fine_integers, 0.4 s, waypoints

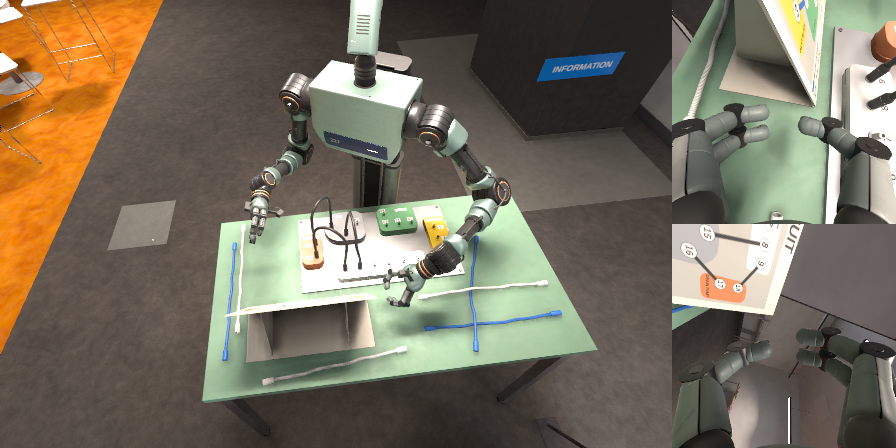R 532 -161 285, 90 44 -1, -17 36 92, 23, tips 0 -20 129, 12 19 131, -12 20 131. L 447 258 97, 42 -56 -71, -77 -64 4, 27, tips 0 22 129, 12 -22 130, -12 -22 130. Base. Camera 1009 389 1188, -55 -30 -78, -43 90 -4
53224,-16089,28451,5969,16248,12386,2294,0,-2043,12940,1152,1949,13096,-1152,1972,13092,44731,25837,9694,23782,-10953,9457,2720,0,2244,12948,1151,-2184,13036,-1152,-2187,13024,0,0,0

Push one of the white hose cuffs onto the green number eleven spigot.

53233,-16096,28435,5965,16238,12399,2290,0,-2028,12945,1152,1940,13104,-1152,1981,13084,51895,34012,5878,27916,-10150,3936,2724,0,2312,12953,1151,-2196,13028,-1152,-2198,13016,5,2,0
